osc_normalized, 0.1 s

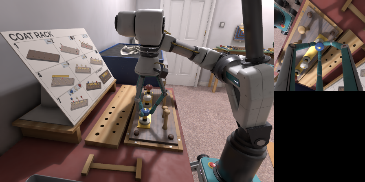R 507 154 72, 0 1 -100, 99 10 0, 30, tips 0 -21 199, 20 11 200, -17 11 200. Base. Camera 485 605 362, 11 -90 -42, -99 -13 3

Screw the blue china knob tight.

[0.000, 0.000, 0.000, 0.010, 0.010, -0.327, 0.84, 0.000, 0.000, 0.000, 0.000, 0.000, 0.000, 0.000, -0.006, -0.003, 0.000, 0.000, 0.000]
